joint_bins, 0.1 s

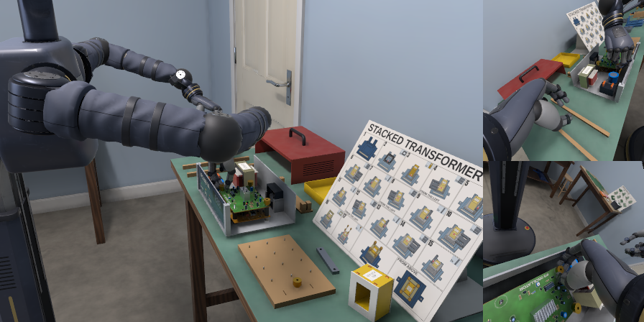R joints 78 20 -94 83 117 -70 -79, 449 9 893, 0 -1 -100, -68 73 0, 9, tips 15 33 124, 23 59 125, 7 55 125, -10 43 56, -22 42 51. L joints 96 83 -114 109 124 -33 -23, 467 299 952, -8 -39 -92, -86 49 -14, 22, tips 14 -28 124, 24 -65 125, 6 -65 125, -10 -41 66, -22 -39 60. Torso joints 707. Base. Camera 244 -1076 1397, 22 90 -37, 97 -24 -2

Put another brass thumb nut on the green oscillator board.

133 136 120 143 117 154 168 0 128 128 128 128 128 128 128 128 128 128 128 128 128 128 128 128 128 128 127 129 127 128 58 128 128 128 128 128 128 128 128 128 128 128 128 128 128 128 127 128 128 128
